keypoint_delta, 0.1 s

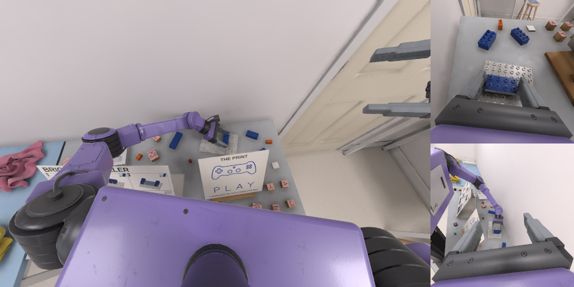R 297 199 222, -86 39 33, 16 -41 90, 90. L 55 696 365, 78 61 -12, -16 0 -99, 72. Base. Head 8 64. Camera 728, 0 90 44, 100 0 0

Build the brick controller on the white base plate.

R499508500501501502503503502 L500500500 B500500500
